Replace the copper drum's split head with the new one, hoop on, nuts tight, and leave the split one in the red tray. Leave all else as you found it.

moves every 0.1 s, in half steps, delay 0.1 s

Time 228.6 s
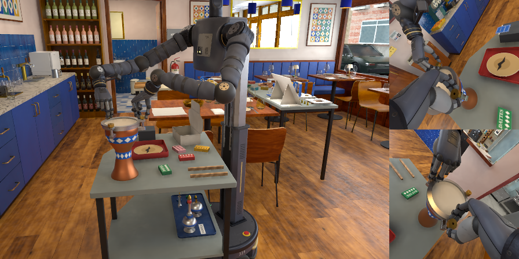C517 R393591605500600500549500413021t515528624i524564625m507564625r490543557l478542551e422537689 L437591597501600499581499442020t516470624i524436625m506436625r491460559l479460553e528550554

Rt501507498i500497499m500497499r500499502l501499502 L497500500501604501500t498495499i500501500m500503499
L497500500503592500500t500498500m500501500r500500501l500500501
Ri499497499r500500499 L499500501501572499500t501500500i500499500m499499500r500501501
Rt500509498i499496499m500496499l500500499 L500500503501542499500t501502500i500498500m500498500r500501501
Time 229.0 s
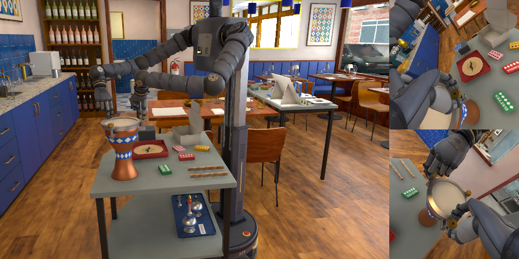C517 R393591605500600500549500413021t515528624i524564625m507564625r490542559l479541553e422537689 L437591597500600500530500405021t516471624i524435625m506435625r491459557l479459552e517545555

Rt500512497i499494498m500495498r500501498 Lt500503500i500497500m500496500l500501500
Rt501514497i499493498m500494498r500501498l500501498 Li500497500m500496500
Rt501513497 L500498500500500500500t500502499
Rt501512497i499494499 L500500500500496500500m500498500r500500501l501500501
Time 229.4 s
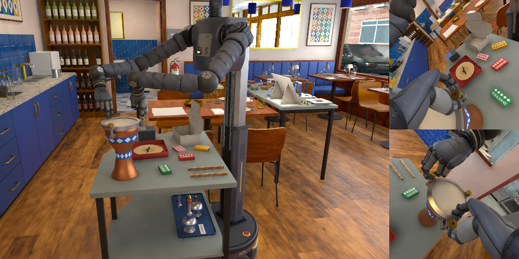C517 R393591605500600500549500413020t515529624i524564625m507564625r490543557l478541552e422537689 L437591597500600500512500401028t516475625i524431625m506431625r491460558l478460553e513544557

Rt501511497i499495499m500496498 L500500500500472500500t499501500r500500503l501501502
Rt500509498m500496499r500501499 L501500499500444500500i500499500r500500504l501502503
Rt500507498i499496499m500497499 L501500499500420500500l500500504
Rt500506499i499497499m500498499 L503500500500404500500t499500500e570530491
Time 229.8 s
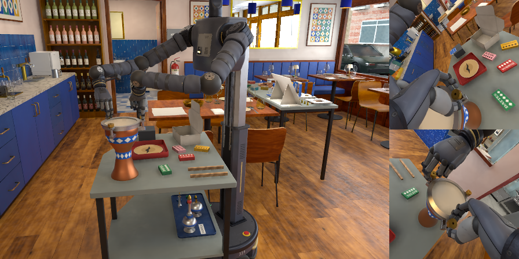C517 R393591605500600500549500413020t516529624i524564625m507564625r490543556l478542551e422537689 L437591597500600500532500405031t516476624i524431625m506430625r491460561l479461555e518546555

Rt500505499r500499501l500500501 L503498503500396500500r499500502l500499503e566550516
Rr500499502 L503498503501392501500
Rt500507498l501499502 L500500503500390500500r500500502e535558544
Rt500508498m500497499l501499501 L499500501499390501500r500500502
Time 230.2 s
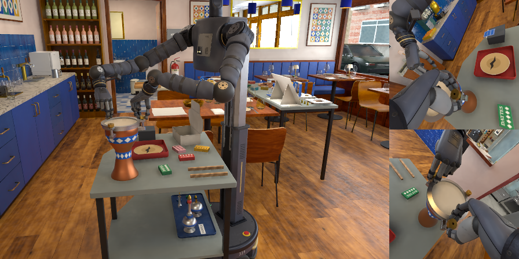C517 R393591605500600500549500413021t515528624i523564625m507564625r490542558l478542552e422537689 L437591597500600500592500462031t515476624i524430625m506430625r490460564l479461559e532558560

Rt501509498i499496499m500496499r500500499l501500500 L499500501499388501500
Rt501511498i499495499m500495499l500501499 L500500500500386500500
Rt501511497 L501500501500386500500e456538591
Rr500501499l500500499 L500500503499388499500t500498500i500502500m500503500e442522588
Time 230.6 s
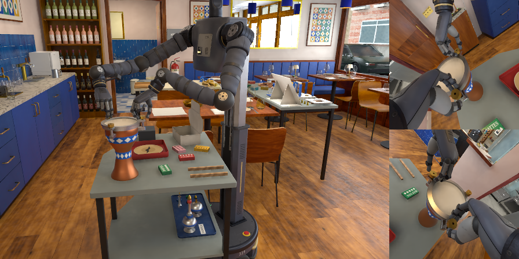C517 R393591605500600500549500413021t515528624i523564625m507564625r490542557l478541552e422537689 L437591597499600501591500542031t515476624i524430625m506430625r490460566l479461559e529568577

Rt500508498i500496499m500497499l500500499 L500502503499402499500t500495500i500505500m500505500
Rt500506499i500497499m500498499 L500502503500424497500
Rt500505499r500499500l500500501 L501502501499474496500i500501500m500502500
Rt500504499r500499501 L501500501497530497500t501486496i499506498m500507497r500499499l500500499
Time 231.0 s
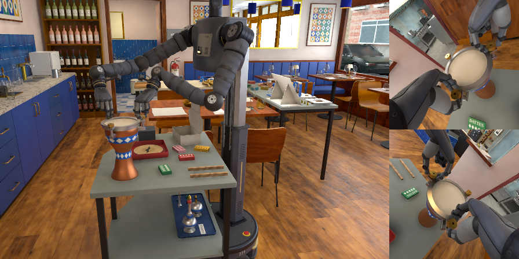C517 R393591605500600500549500413021t515528624i524564625m507565625r490543557l478542551e422537689 L437591598499600501549500587024t515472624i524434625m506433626r490460566l479461559e520570590

Rr500499502l501499502 L501500499499576499500t502476492i498511497m500512495r500500497l500500497e540490428
Rt500505499 L501500499500600500500t502476491i498511497m500512495l501500497
Rt500507498i499496499m500496499 L501500499500610500500m500512495r500500497
Rt501509498i499495499r500500499l500500499 L501500499500614500500t501480493i499509497m500511496r500500497l501499498
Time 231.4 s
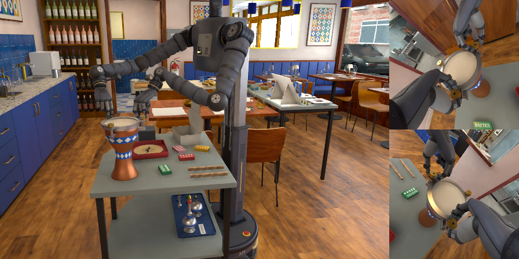C517 R393591605500600500549500413021t515528624i524564625m507565625r490542558l479541553e422537689 L437591598500600500588500547019t516470624i523436625m506435625r490460563l479461557e529566573

Rl500501499 L500500497501614499500t500482494i499508497m500510496l501500498
Rr499501498l500501498 L499500499501614499500t500485495i499507498m500508497r500500497l500500498
Ri499496499 L499500499501612499500t499487496i499505499m500507498l500500498
Rt500507498i499497499m500497499 L499500499503608500500t499488497r500499497l500500498
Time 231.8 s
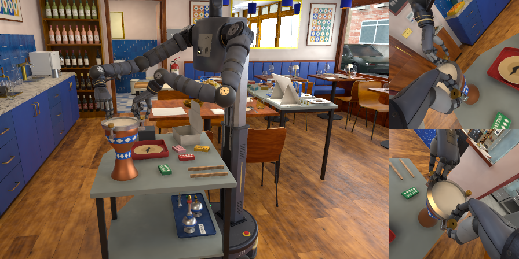C517 R393591605500600500549500413021t515528624i524564625m507564625r490542557l478541552e422537689 L437591597501600499597499476020t516470624i523436625m506435625r490460560l479461554e532558560

Rt500506499m500498499 L499500499503608500500i500504499l500499498
Rr500500501l501500501 L497500500501608501500t499489497m499506498
L497500500501598501500t500495499i500502500m500503499
Rt501507498m500497499 L497500500501582499500t500500499i499500500m500499500r500501501l500501501
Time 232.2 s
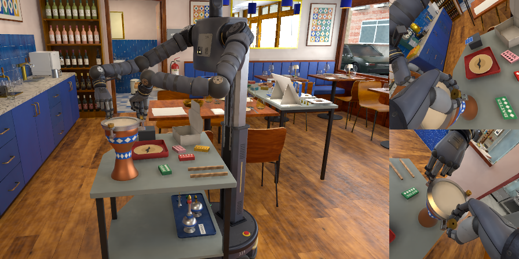C517 R393591605500600500549500413021t515528624i523564625m507564625r490543557l478542552e422537689 L437591597500600499543500410020t516471624i524436625m506435625r490459557l479459552e519546555

L499500501501538499500t500501500i499498500m500498500
L499500501500480500500t499503500i500497500m500497500
Rt500508498i500496499 L500500500500434500500t499502500i500497500m500497500
Rt500511497i499494498m500495498r500500499 L503500500500410500500t499502500
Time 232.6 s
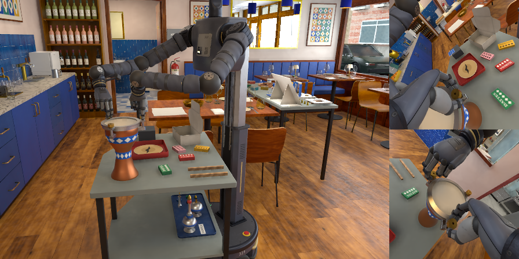C517 R393591605500600500549500413021t516528624i523564625m507564625r490543558l479542552e422537689 L437591597500600499534499406026t516474624i524433625m506432625r491461558l478461553e520547555

Rt500512497l500500499 L504500502501398501500r500500502l501500501e569546507
L503498503501394501500i500499500m500499500r500500503l500500503
Rt501513496i499494498m499494498r500500499 L501500501500392500500t499501500i500499500r500500503e541554539
Rt501514496 L499498501500390500500i500499500
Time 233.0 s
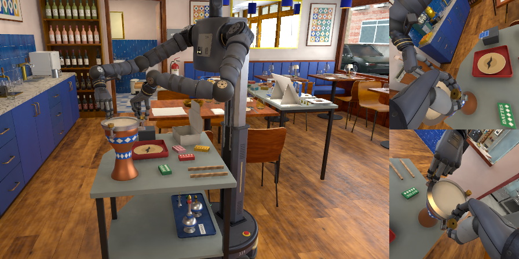C517 R393591605500600500549500413020t515528624i523564625m507564625r490543557l478542551e422537689 L437591597500600500584500445029t516475624i523432625m506431625r491461560l479461554e530553556

Ri499493498 L500500503500386500500r500500502l500500502
Rt501514496 L500500503500386500500r500500502
L499500501500386500500r500500502
L500502500499386499500r500500502l501500502e448530588
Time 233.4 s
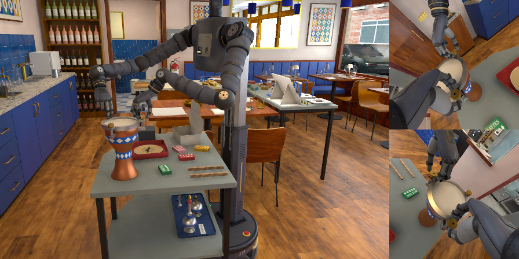C517 R393591605500600500549500413020t515529624i523564625m506564625r490543556l478541551e422537689 L437591597500600501594500534030t515476624i523431625m506430625r491461563l478461557e529568575

L501502501499396499500t500495500i500504500m500505500r499499503l501500502
L500500503499414499500
L501502504500452497500i500504500l500500501
L501502501497508497500t501493498i500502499m500503498r500500499
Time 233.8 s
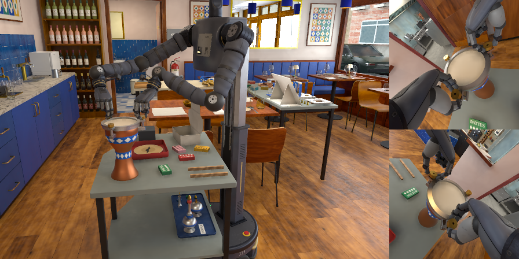C517 R393591606500600500549500413020t515529624i523564625m506564625r490543556l478541551e422537689 L437591598499600501551500586024t515473624i524434625m506434626r490460566l479461559e520570590

L501502499497558497500t502484495i499507498m500508496r500500497l500500497e530490443
L501502499499592499500t502478492i499510497m499511495
L501500499501608499500t502476491i498511496m499512495r500500497l501500497
L501500499501612499500t501475491i498511497r500500497l501499498
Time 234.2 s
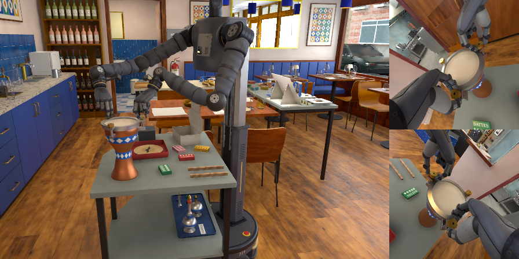C517 R393591606500600500549500413020t515529624i523564625m506564625r490543556l478541551e422537689 L437591598500600499584500554020t516470623i524435625m506435624r490460563l478461557e528567575

L500500497500612500500t501476491l501499498
Rt500513497 L500500497500614500500t501477492r500500497l500499498
L500500497501612499500t501479492i499509497m500510496l500500498
L497500497503606500500t500482494i499508498m500509497r500499497l500500498
